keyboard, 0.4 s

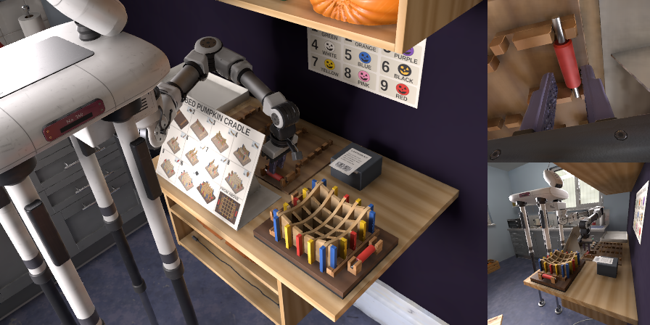R -3 968 1191, -17 97 17, -72 0 -69, 26. Base. Camera 1034, -7 62 78, 99 11 0

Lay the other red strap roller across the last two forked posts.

> a4 f25 w5 z8
